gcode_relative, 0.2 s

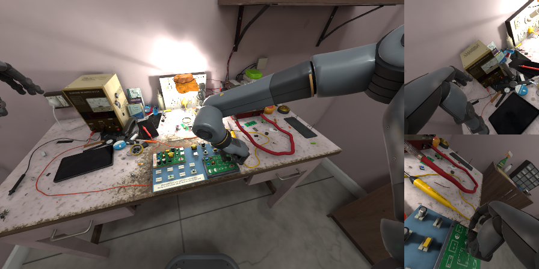R 442 -116 41, 0 1 -100, 7 -100 -1, 2, tips 17 33 107, 25 58 109, 6 45 64, -13 42 57. L 468 500 284, -1 0 -100, -98 -20 1, 96, tips 17 13 122, 29 -106 123, 6 -107 125, -18 -107 121. Base. Head 0 43. Camera 133 0 465, 73 0 -68, 0 -100 0

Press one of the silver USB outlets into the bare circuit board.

T1 G91 G1 X0.0 Y0.1 Z-2.7 A0.0 B0.0 C0.2 S0.0
